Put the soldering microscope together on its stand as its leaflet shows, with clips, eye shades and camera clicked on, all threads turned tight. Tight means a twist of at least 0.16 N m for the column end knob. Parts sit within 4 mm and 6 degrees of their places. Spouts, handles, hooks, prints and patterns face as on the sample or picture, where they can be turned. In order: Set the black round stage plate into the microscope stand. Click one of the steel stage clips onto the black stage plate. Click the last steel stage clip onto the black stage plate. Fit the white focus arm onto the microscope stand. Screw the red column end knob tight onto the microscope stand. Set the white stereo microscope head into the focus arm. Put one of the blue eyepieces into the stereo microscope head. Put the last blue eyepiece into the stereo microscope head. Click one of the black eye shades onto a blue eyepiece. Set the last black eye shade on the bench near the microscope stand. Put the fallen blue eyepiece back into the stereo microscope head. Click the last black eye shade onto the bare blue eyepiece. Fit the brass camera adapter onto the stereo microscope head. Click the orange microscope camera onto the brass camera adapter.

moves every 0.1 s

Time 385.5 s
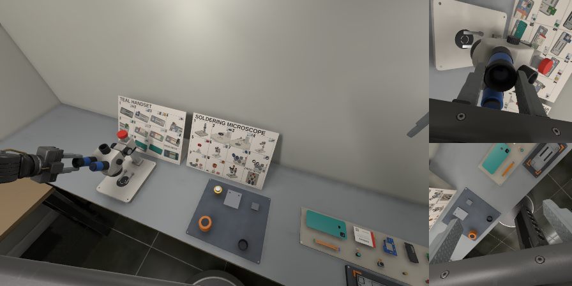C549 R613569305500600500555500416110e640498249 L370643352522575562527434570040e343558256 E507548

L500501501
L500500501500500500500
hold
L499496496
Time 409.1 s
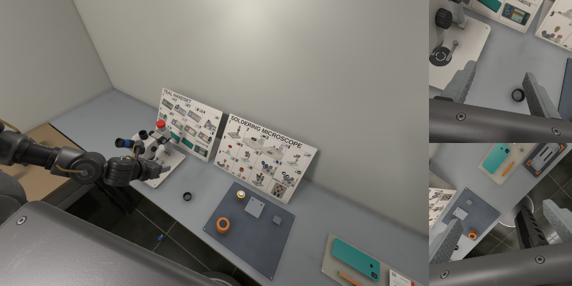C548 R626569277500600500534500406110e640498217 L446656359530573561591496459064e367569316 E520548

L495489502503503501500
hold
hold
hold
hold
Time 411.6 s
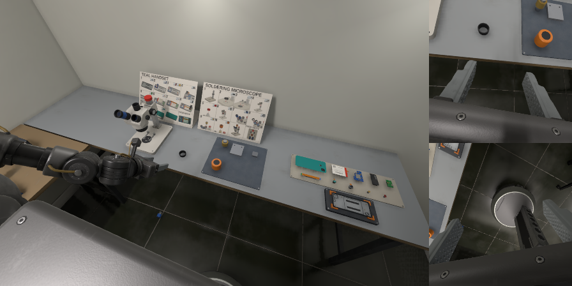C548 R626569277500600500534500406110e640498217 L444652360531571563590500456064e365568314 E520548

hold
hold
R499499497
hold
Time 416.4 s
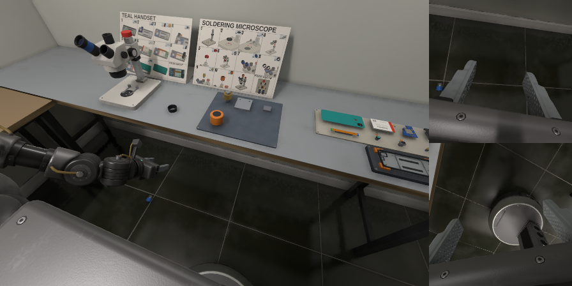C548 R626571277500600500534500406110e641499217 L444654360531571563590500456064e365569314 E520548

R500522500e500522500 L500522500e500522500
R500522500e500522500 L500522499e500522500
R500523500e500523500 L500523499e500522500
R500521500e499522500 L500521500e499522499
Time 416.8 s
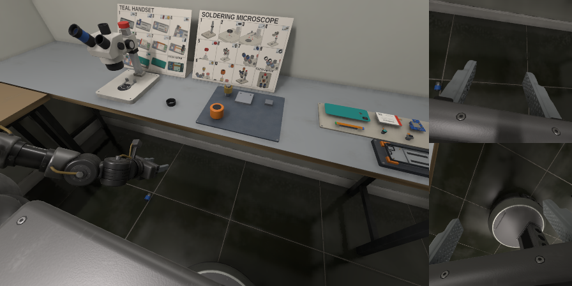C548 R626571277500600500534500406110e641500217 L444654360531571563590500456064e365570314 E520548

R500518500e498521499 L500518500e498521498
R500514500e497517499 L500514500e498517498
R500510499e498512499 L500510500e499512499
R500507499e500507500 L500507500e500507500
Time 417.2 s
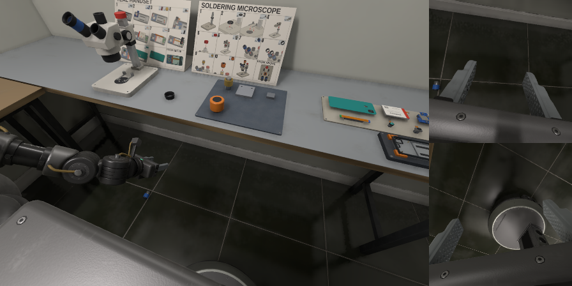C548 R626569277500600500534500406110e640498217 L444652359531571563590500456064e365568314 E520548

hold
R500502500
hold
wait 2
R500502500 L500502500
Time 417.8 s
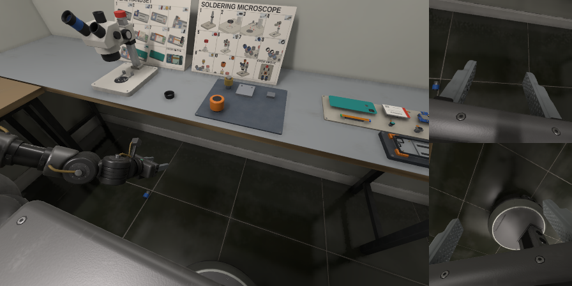C548 R626569277500600500534500406110e640498217 L444652360531571563590500456064e365568314 E520548

R500506500e500505500 L500505500e500505500
R500510500e500510500 L500509500e500509500
R500513500e499514500 L500513500e499514499
R500515500e499517500 L500516500e499516499
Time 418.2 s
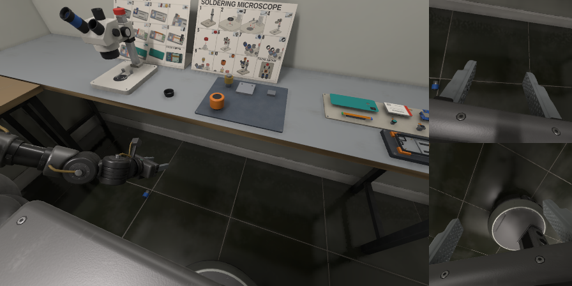C548 R626570277500600500534500406110e640498217 L444652360531571563590500456064e365568314 E520548

R500519500e500520500 L499520500e500520500
R500523500e501523500 L500523500e500523500
R500527500e502525500 L500527500e501525501
R500529500e502526501 L500529500e502526502
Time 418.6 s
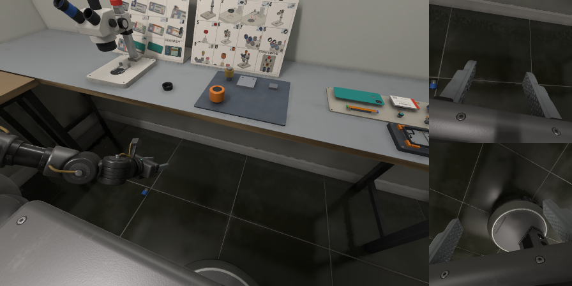C548 R626570277500600500534500406110e640499217 L444653360531571563590500456064e365570314 E520548

R500527500e501525500 L500527500e501525501
R500525500e501525500 L500525500e501525501
R500523500e500524500 L500523499e500524500
R500523500e500524500 L500523500e500523500
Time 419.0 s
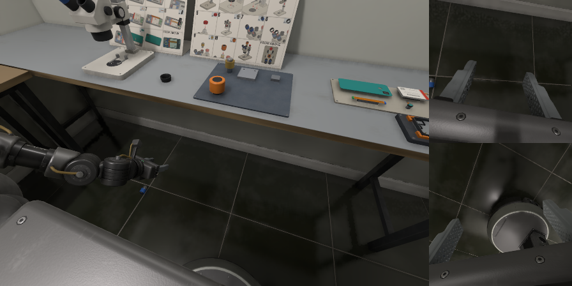C548 R626571277500600500534500406110e641499217 L444654360531571563590500456064e366569314 E520548

R500523500e499523500 L500523500e500524500
R500524500e500524500 L500524500e500524500
R500525500e500524500 L500525499e500525500
R500525500e501525500 L500525500e500525500
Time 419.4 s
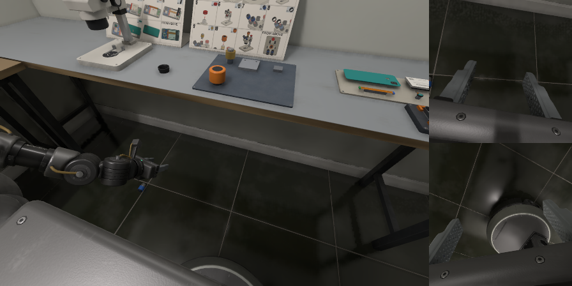C548 R626571277500600500534500406110e641499217 L444654360531571563590500456064e366569314 E520548

R500524500e500524500 L500524500e500524500
R500523500e500524500 L500523500e500523500
R500524500e500524500 L500523500e500524500
R500524499e500524500 L500524500e500524500
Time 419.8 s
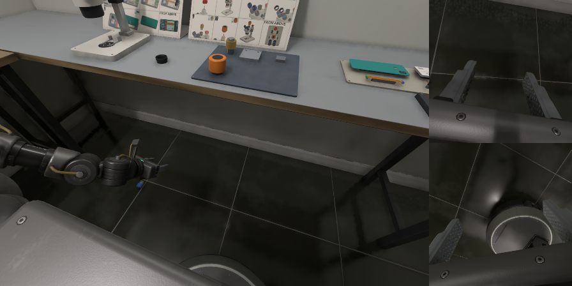C548 R626571277500600500534500406110e641499217 L444654360531571563590500456064e366569314 E520548

R500524499e500523499 L500524500e500524500
R500522500e500522500 L500523500e500523500
R500522500e500522500 L500522500e500523500
R500522500e500523500 L500522500e500522500
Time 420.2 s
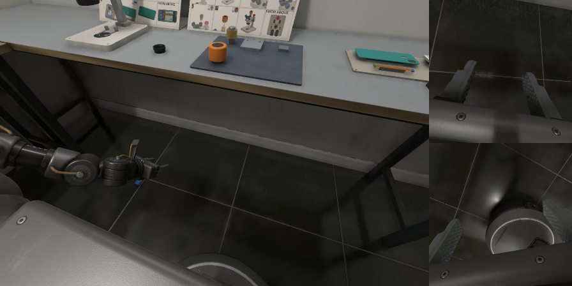C548 R626571277500600500534500406110e641499217 L444654360531571563590500456064e366569314 E520548

R500523500e500523500 L500522500e500523500
R500523500e500523500 L500522500e500523500
R500523500e500523500 L500523500e500523500
R500523500e500523500 L500523500e500523500
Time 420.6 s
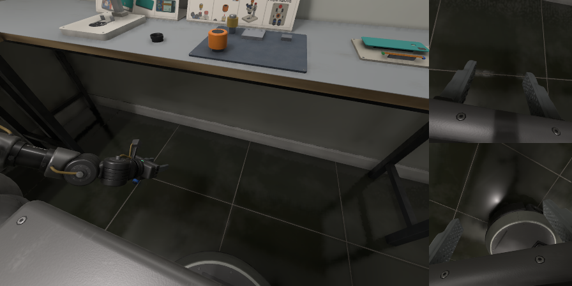C548 R626571277500600500534500406110e641499217 L444654360531571563590500456064e365569314 E520548

R500522500e500523500 L500522500e500523500
R500523500e500523500 L500523500e500523500
R500523500e500523500 L500523500e500523500
R500523500e500523500 L500523500e500523500
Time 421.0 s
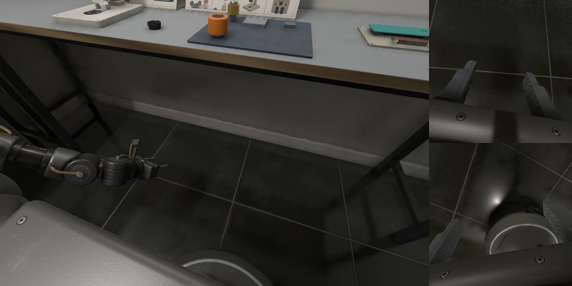C548 R626571277500600500534500406110e641499217 L444654360531571563590500456064e366569314 E520548

R500523500e500523500 L500523500e500523500
R500524500e500524500 L500524500e500524500
R500524500e500524500 L500524500e500524500
R500523500e500524500 L500523500e500524500
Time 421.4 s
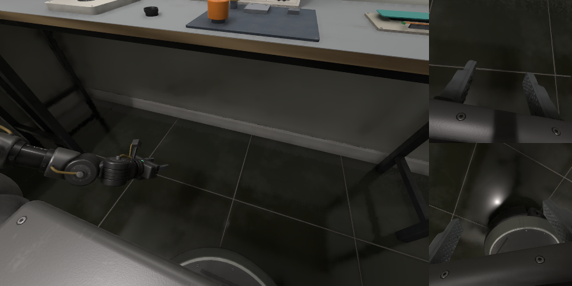C548 R626571277500600500534500406110e641499217 L444654360531571563590500456064e365569314 E520548

R500522500e499523500 L500522500e500523500
R500523500e499524500 L500523500e500524500
R500525500e500525500 L500525500e500525500
R500526500e501525500 L500526499e500526500
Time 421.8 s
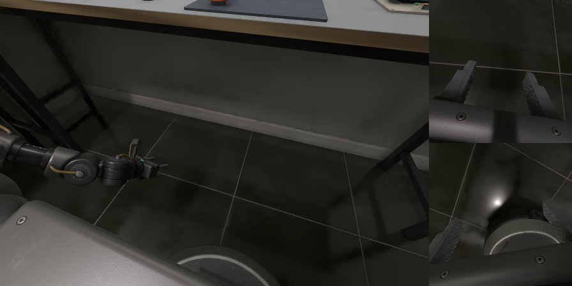C548 R626571277500600500534500406110e640500217 L444654360531571563590500456064e365570314 E520548

R500524500e500524500 L500524500e500524500
R500524500e500524500 L500524500e500524500
R500523499e500524499 L500523500e500524500
R500522500e499523499 L500522499e499523499
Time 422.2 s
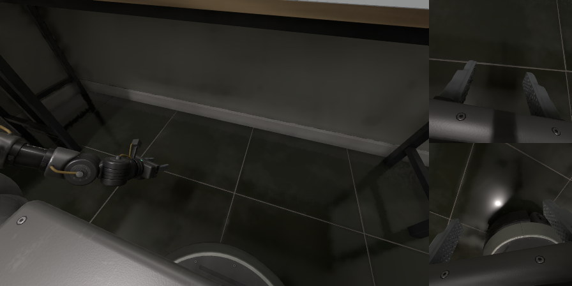C548 R626571277500600500534500406110e640500217 L444654360531571563590500456064e365570314 E520548

R500519500e498521499 L500519500e498521498
R500515500e498518500 L500515500e498518498
R500511500e499513500 L500511500e499513499
R500508500e500508500 L500507500e500508500
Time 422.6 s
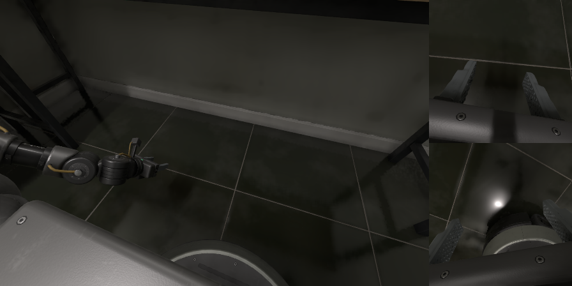C548 R626569277500600500534500406110e640498217 L444652359531571563590500456064e365568313 E520548

hold
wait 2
L500501500
hold
hold
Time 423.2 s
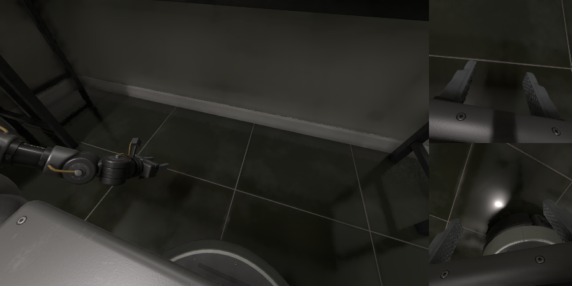C548 R626569277500600500534500406110e640498217 L444652359531571563590500456064e365568314 E520548

L490504504
L480508508500499500500
L466513513500497500500
L458517515500497500500
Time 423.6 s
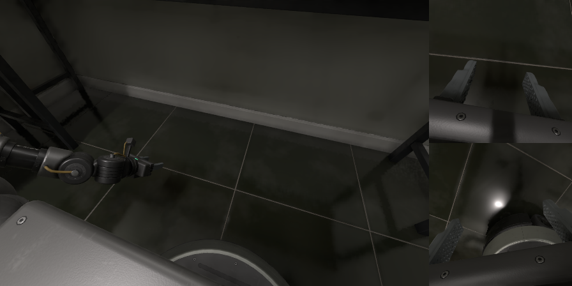C548 R626569277500600500534500406110e640498217 L436656363530571564591499458064e363567311 E520548

L450519518500496500500
L449519518500496500500
L449519519500496500500
L449519519500497500500
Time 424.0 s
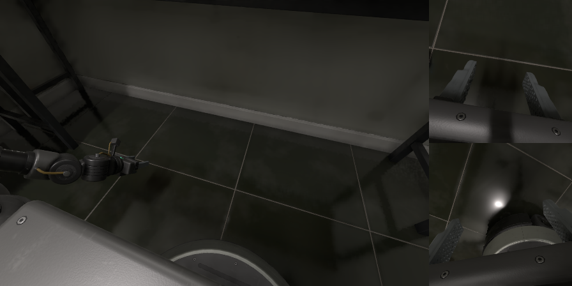C548 R626569277500600500534500406110e640498217 L417663370527571565593499462064e359566306 E520548

L449519519500497500500
L449519519500496501500
L449520518500496501500
L449520518501496501500
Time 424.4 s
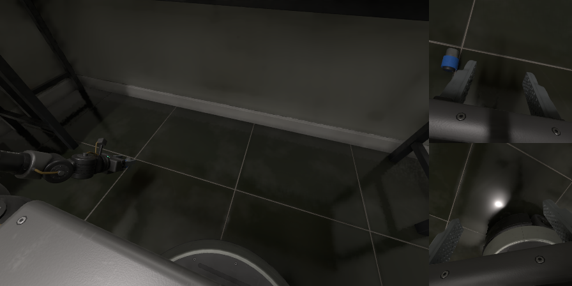C548 R626569277500600500534500406110e640498217 L397670377524571566594500466064e359567305 E520548

L449520518501496500500
L451520518500496500500
L459523517500497500500
L469525516
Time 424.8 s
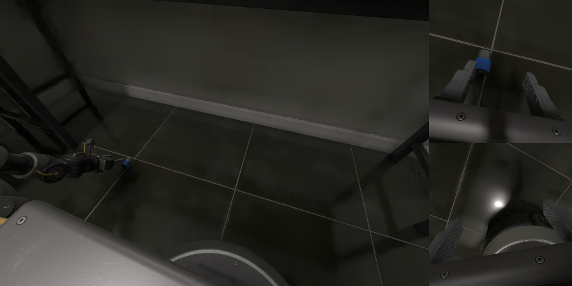C548 R626569277500600500534500406110e640498217 L382677383522571567595500470064e362572308 E520548

L481528513500498501500
L489528511
L497526509
L500521507
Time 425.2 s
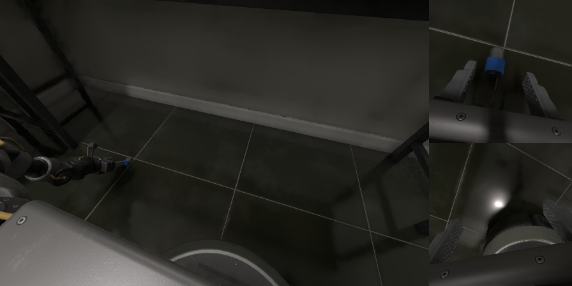C548 R626569277500600500534500406110e640498217 L376689388520571568596500471064e368582312 E520548

L502513504
hold
hold
hold
L500507504
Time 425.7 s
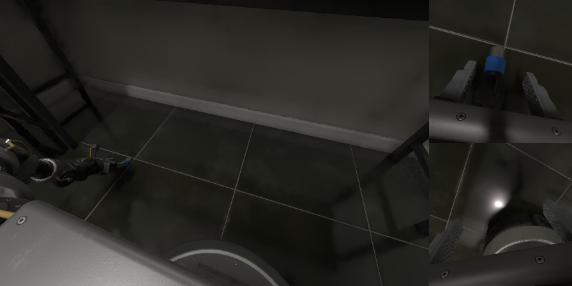C548 R626569277500600500534500406110e640498217 L377691388520571568596500472064e370586313 E520548

L500514509
L500521512
L500521513500499500500
L500519511
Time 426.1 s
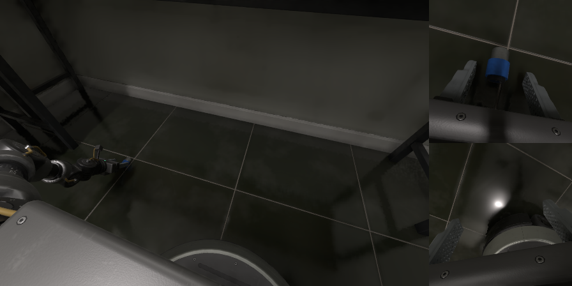C548 R626569277500600500534500406110e640498217 L377697392520571568596500472064e376594315 E520548

L501516508
L501514505
L502513505
L501513504
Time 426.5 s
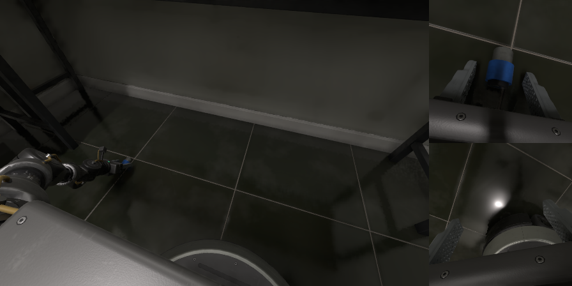C548 R626569277500600500534500406110e640498217 L377702395519571568596500472064e382603315 E520548

L501511504
L501507502
hold
hold
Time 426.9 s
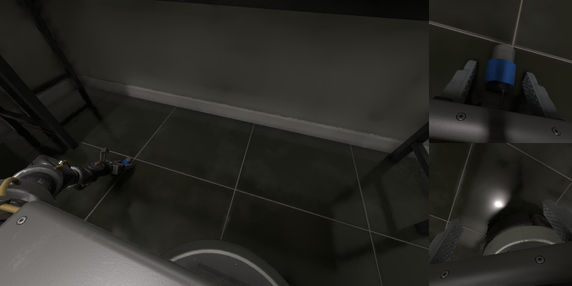C548 R626569277500600500534500406110e640498217 L377706396519571568596500472064e386608314 E520548

L499499500500500500460
L499500500500500500460
L500500500500500500460
L501500500500500500460
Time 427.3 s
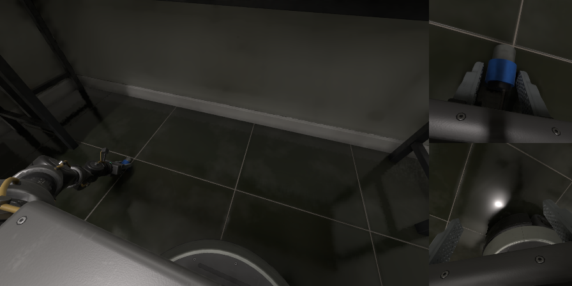C548 R626569277500600500534500406110e640498217 L377706396519571568596500472046e386608314 E520548

L500500501500500500460
L499499501501500500490
L500500500501500500490
L500499500500500500490
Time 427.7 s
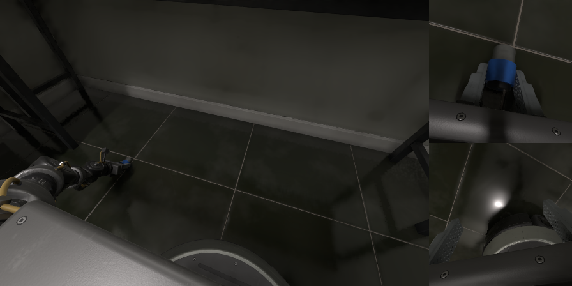C548 R626569277500600500534500406110e640498217 L377706396519570568596500472035e386609314 E520548

hold
L500499500
hold
L500500500
hold
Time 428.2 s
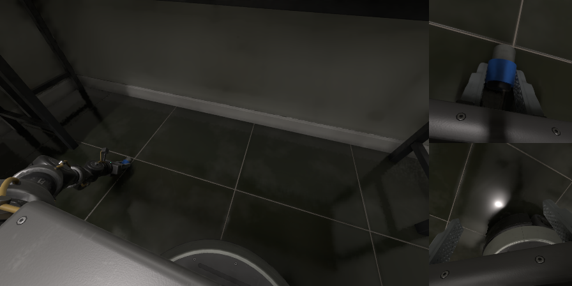C548 R626569277500600500534500406110e640498217 L377706396519571568596500472035e386608314 E520548

hold
L500491500
L500481500
L500470500e475457510
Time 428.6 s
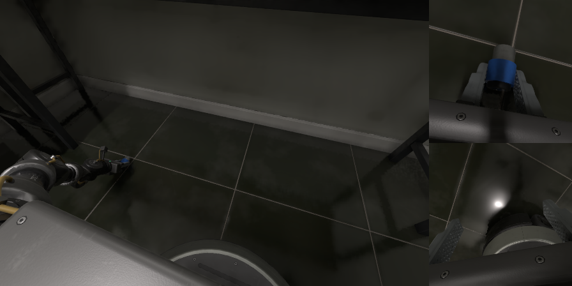C548 R626569277500600500534500406110e640498217 L377702396519571568596500473035e383603316 E520548

L503467498e475456508
L507467495e476456504
L512467492e476458499
L521468487
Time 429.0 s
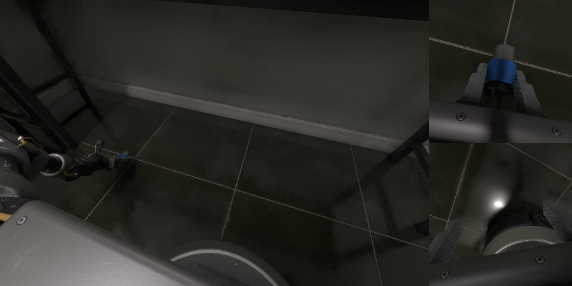C548 R626569277500600500534500406110e640498217 L380691394519571568596500473035e374587317 E520548

L529469481
L536471477
L540473476
L543475475
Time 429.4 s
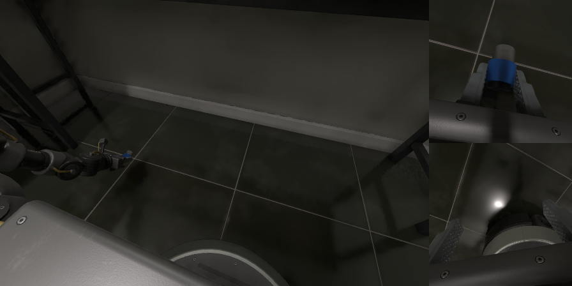C548 R626569277500600500534500406110e640498217 L394679385519571568596501473035e366575313 E520548

L543476474
L541477474
L542476474
L542475475
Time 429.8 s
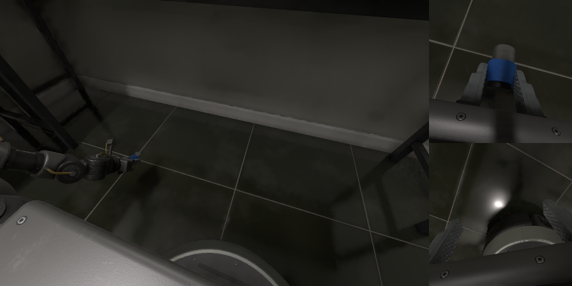C548 R626569277500600500534500406110e640498217 L409670376519571568596500473035e362570309 E520548

L542476474
L542476475
L542476474
L541476475
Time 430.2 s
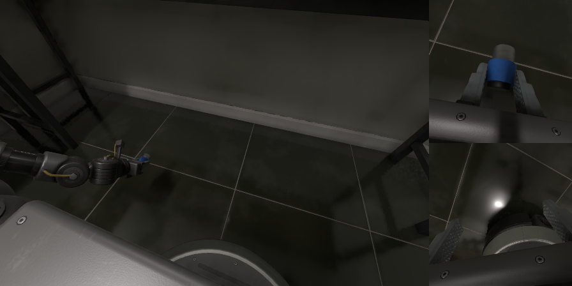C548 R626569277500600500534500406110e640498217 L425660366519571568596500472035e361569308 E520548

L541476474
L540477475
L538479477
L530483482
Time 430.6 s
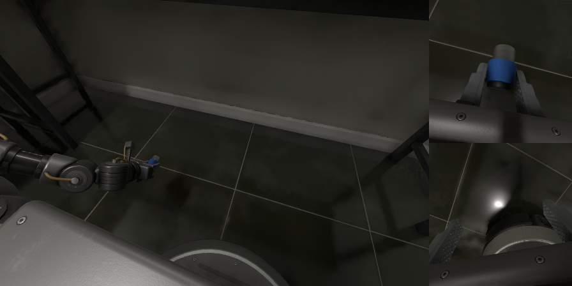C548 R626569277500600500534500406110e640498217 L438653358519571568596500472035e364571311 E520548

L522487487
L510494493
hold
L501499500
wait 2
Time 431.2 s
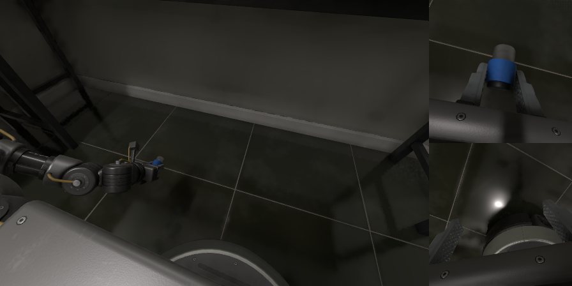C548 R626569277500600500534500406110e640498217 L444650354519571568596500472035e366573313 E520548

R500499500
R500497500e500497500 L500497500e501496501
R500493500e500493500 L500493500e501492501
R500489500e500489500 L500489500e501488501
R500486500e500486500 L500486500e500486500
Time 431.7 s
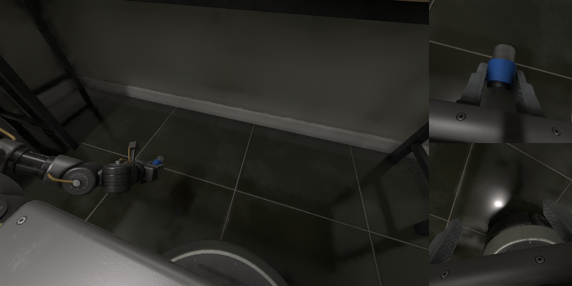C548 R626569277500600500534500406110e640498217 L444649354520571568596500472035e366573314 E520548

R500483500e500482500 L500483500e500482500
R500479500e500479500 L500478500e500479500
R500475499e500477500 L499475500e499476500
R500472500e499475499 L500472500e498473499
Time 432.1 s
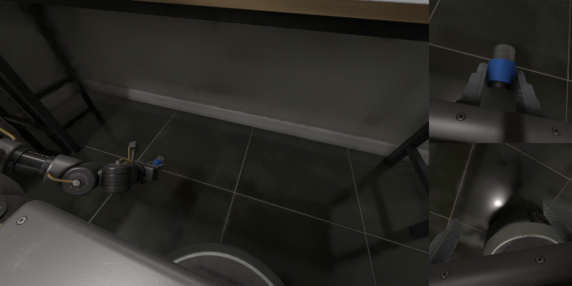C548 R626569277500600500534500406110e640498217 L444649354520571568596500472035e366573314 E520548

R500472500e499474499 L500472501e499473499
R500474500e499474500 L500473501e500474500
R500475500e500475500 L500475500e500475500
R500474500e500475500 L500474500e500474500
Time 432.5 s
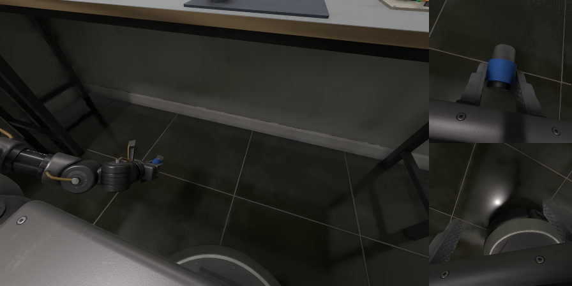C548 R626568277500600500534500406110e639497217 L444648354519571568596500472035e366572314 E520548

R500474500e500475500 L500475500e500475500
R500475500e500475500 L500475500e500475500
R500476499e500476500 L500476500e500476500
R500477500e500477500 L500476500e500477500
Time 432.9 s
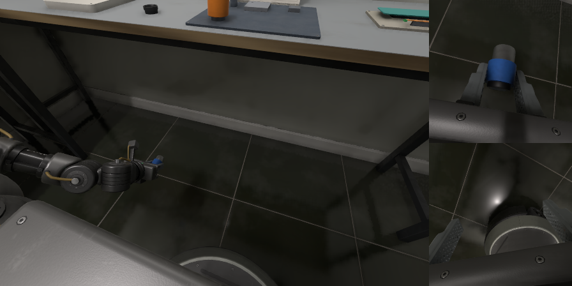C548 R626567277500600500534500406110e639497217 L444648354520571568596500472035e366572314 E520548

R500478500e500477500 L500477500e500477500
R500477500e500477500 L500477500e500477500
R500477500e500477500 L500477500e500477500
R500476500e500477500 L500476500e500477500
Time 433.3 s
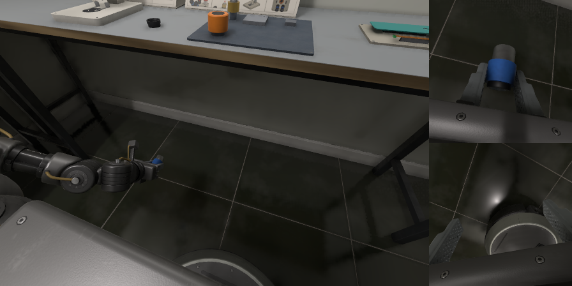C548 R626567277500600500534500406110e639497217 L444648354520571568596500472035e366572314 E520548

R500478500e500477500 L500477500e500477500
R500477500e500477500 L500477500e500477500
R500477499e500477500 L500477500e500477500
R500477499e500477500 L500477500e500477500
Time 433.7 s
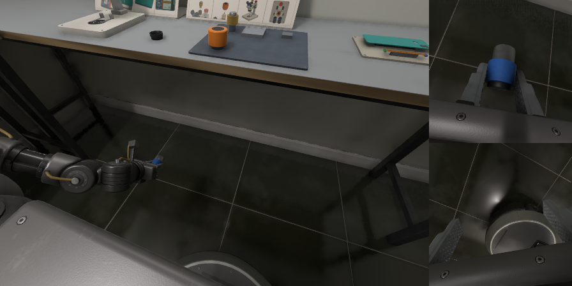C548 R626567277500600500534500406110e639497217 L444648354519571568596500472035e366572314 E520548

R500477500e501477500 L500476500e500477500
R500476500e500476500 L500475500e500476500
R500476500e500476500 L500475500e500476500
R500477500e500476500 L500476500e500477500
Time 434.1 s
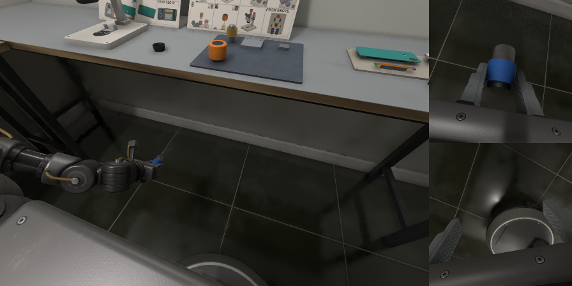C548 R626568277500600500534500406110e639497217 L444648354519571568596500472035e366572314 E520548

R500476500e500476500 L500476500e500476500
R500476500e500476500 L500476500e500476500
R500475500e500476500 L500475500e500475500
R500476500e500476500 L500476500e500476500
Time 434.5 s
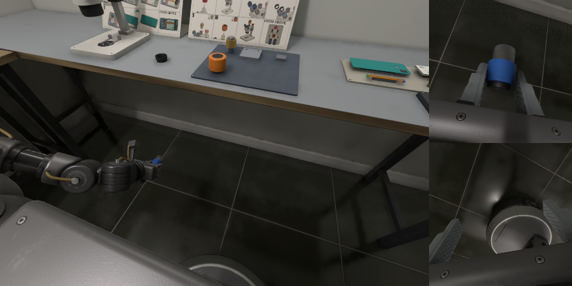C548 R626568277500600500534500406110e639497217 L444648354519571568596500472035e366572314 E520548

R500476500e500476500 L500476500e500476500
R500476500e500476500 L500476500e500476500
R500476500e500476500 L500475500e500476500
R500476500e500476500 L500475500e500476500
